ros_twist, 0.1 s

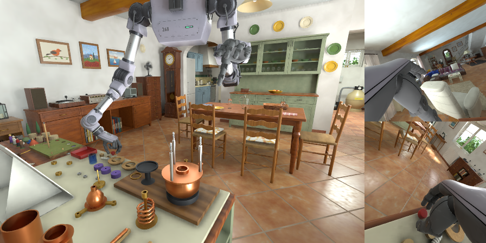R 171 -398 36, 0 0 -100, -49 87 0, 34, tips 15 22 124, 23 71 125, 5 71 125, -11 40 66, -27 38 60. L 457 248 486, 66 -26 -71, -75 -13 -65, 96, tips 15 12 123, 26 -105 124, 5 -106 125, -16 -106 122, -40 -102 103. Base. Camera 997 291 467, -93 -28 -25, -29 96 -1

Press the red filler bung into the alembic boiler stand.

right_twist: {linear: {x: 0.000, y: 0.000, z: 0.000}, angular: {x: 0.00, y: 0.00, z: 0.00}}
right_gripper: {position: 0.033}
right_thumb: {thumb_x: -0.007, thumb_y: 0.014, thumb_z: -0.005}
right_index: {index_x: -0.001, index_y: -0.017, index_z: -0.004}
right_middle: {middle_x: 0.000, middle_y: 0.000, middle_z: 0.000}
right_ring: {ring_x: 0.000, ring_y: 0.000, ring_z: 0.000}
right_little: {little_x: 0.000, little_y: 0.000, little_z: 0.000}
left_twist: {linear: {x: 0.000, y: 0.000, z: 0.000}, angular: {x: 0.00, y: 0.00, z: 0.00}}
left_gripper: {position: 0.096}
left_thumb: {thumb_x: 0.000, thumb_y: 0.000, thumb_z: 0.000}
left_index: {index_x: 0.000, index_y: 0.000, index_z: 0.000}
left_middle: {middle_x: 0.000, middle_y: 0.000, middle_z: 0.000}
left_ring: {ring_x: 0.000, ring_y: 0.000, ring_z: 0.000}
left_little: {little_x: 0.000, little_y: 0.000, little_z: 0.000}
cmd_vel: {linear: {x: 0.000, y: 0.000}, angular: {z: 0.00}}
